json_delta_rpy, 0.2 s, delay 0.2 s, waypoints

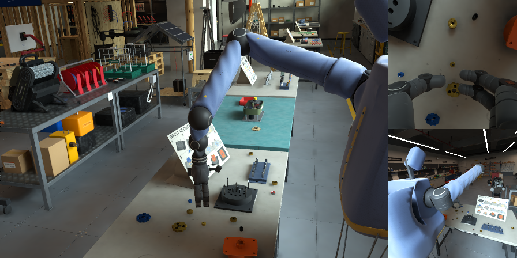R 683 -61 109, -1 -1 -100, -35 94 -1, 24, tips 0 -24 158, 15 23 160, -15 23 160. Base. Camera 282 1134 871, 31 -89 -33, -95 -31 -5

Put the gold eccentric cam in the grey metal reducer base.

{"arm": {"position": {"x": 3.6, "y": 1.4, "z": -51.7}, "rotation": {"roll": 0.1, "pitch": -0.4, "yaw": 0.2}, "grip": 0.15, "thumb": {"thumb_x": 0.0, "thumb_y": 0.3, "thumb_z": 0.1}, "index": {"index_x": 0.0, "index_y": 0.1, "index_z": -0.1}, "middle": {"middle_x": 0.0, "middle_y": 0.1, "middle_z": -0.1}}, "base": {"forward": 0.1, "left": 0.6, "turn_left": 0.0}}
